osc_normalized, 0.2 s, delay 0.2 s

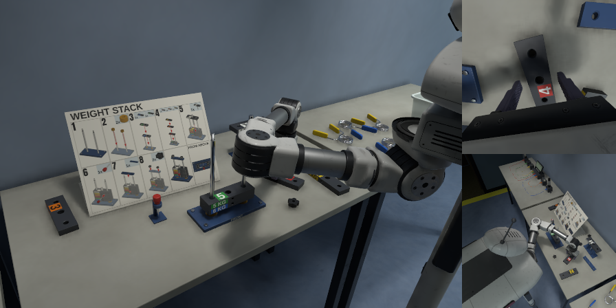R 632 -97 36, 1 0 -100, 11 -99 0, 72. Base. Camera 128 779 652, 56 -67 -49, -75 -65 4

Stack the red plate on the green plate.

[-0.001, 0.002, -0.035, -0.014, 0.002, -0.001, 0.42, 0.000, 0.000, 0.000]
